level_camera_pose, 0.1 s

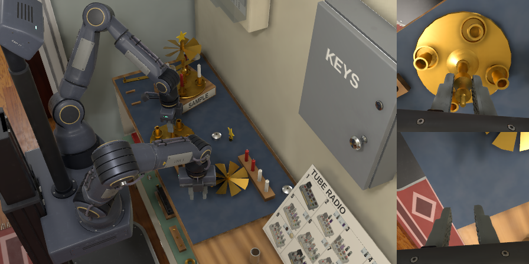R -34 1252 903, 0 100 1, 100 0 6, 29. L -135 1292 1250, 0 100 0, 20 0 98, 23. Base. Camera 1386, -2 73 69, 100 3 0
R491813476500600501600500506029 L466823563500600500520500598023 B500500500

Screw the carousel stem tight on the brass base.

L466823562500600500519500598038
